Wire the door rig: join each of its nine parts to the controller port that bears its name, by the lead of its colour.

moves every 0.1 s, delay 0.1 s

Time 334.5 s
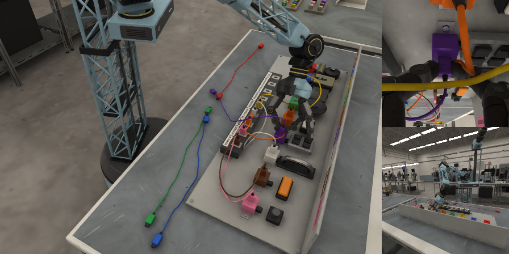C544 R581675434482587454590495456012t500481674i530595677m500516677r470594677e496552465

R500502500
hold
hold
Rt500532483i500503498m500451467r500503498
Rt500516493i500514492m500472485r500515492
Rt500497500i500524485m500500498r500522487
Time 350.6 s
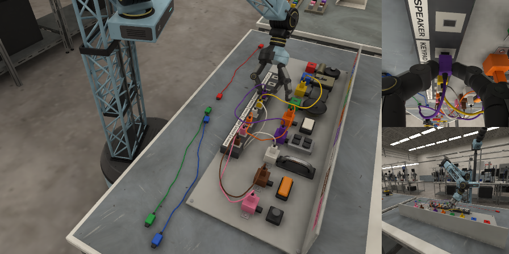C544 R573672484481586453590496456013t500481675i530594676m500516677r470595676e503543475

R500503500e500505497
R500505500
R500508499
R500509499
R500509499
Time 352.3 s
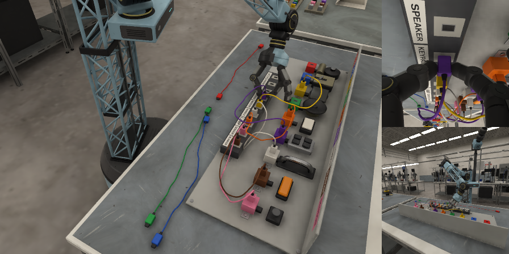C544 R574674483482586453590496457016t500477674i530593676m500517676r470590677e504544474

Rt500492500i500485504m500508501r500493501
Rt500502501i500486504m500502502r500493501
Rt500507503m500499503r500493500
Rm500497502r500493500
Rr500493500
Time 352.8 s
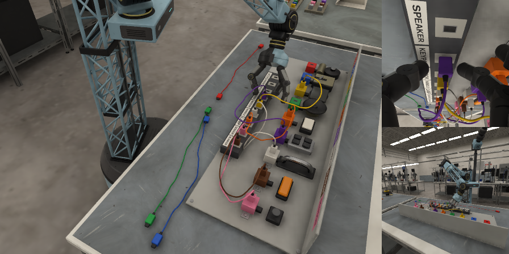C544 R573675484481586453590496456040t500464674i530578680m500527677r470580679e504544474

Rt500501501r500492500
Rr500492499
Rr500493499
R500498500
R502490503e498496501
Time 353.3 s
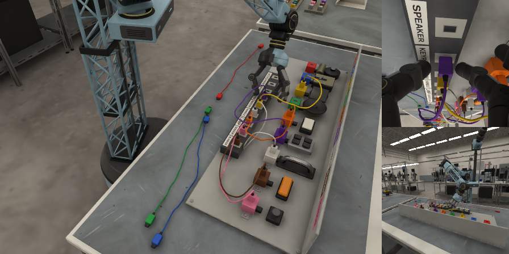C544 R573675484481586453590496456035t500467675i530578680m500525678r470567678e504544474

R504479507e497490504
R506463513e495481509
R508451518501500500500e492472514
R509443521503500499500e486468514
R504444521506500498500e479469509
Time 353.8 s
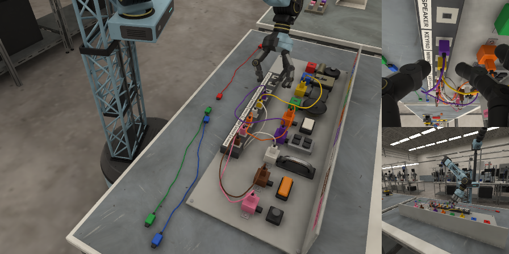C544 R576658490482587454590496457035t500467675i530578680m500525678r470566678e502537478

R486458512508501497500e465472499
R467474501509501497500e452476490
R454491491509500497500e445472494
R450502486510500497500e447462509
R447510483510501497500e451455522
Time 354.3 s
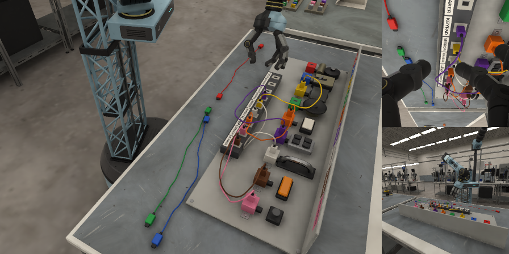C544 R564643492487593466590497456035t500467675i530578680m500525678r470566678e483522478

R445514481511501496500e455455529
R443519478512500496500e460460531
R444523478512500496500e465474520
R448528479511501496500e464494498
R451535481510501496500e463511478
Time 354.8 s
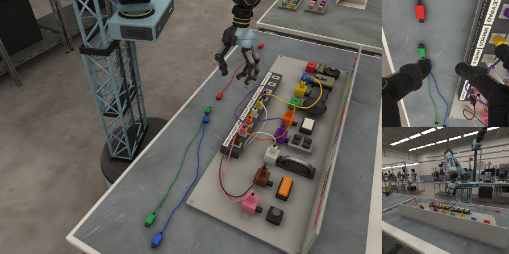C544 R536652483493599485590499456035t500467675i530578680m500525678r470566678e461502491

R456542482510500496500
R464543487507500497500
R473541491e492522476
R483531495501500500500e500516483
R491520497
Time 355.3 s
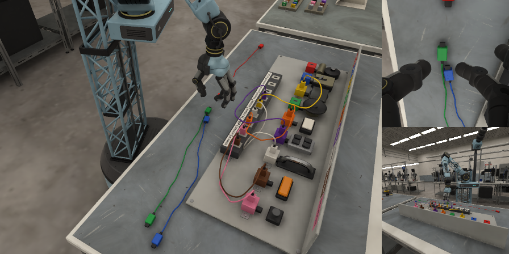C544 R518673476498600497590500456035t500467675i530578680m500525678r470566678e448511478

R496509498
hold
hold
Rt500499500i500507499m500501500r500506500
R500502499502501499500t500503500i500547477r500558479
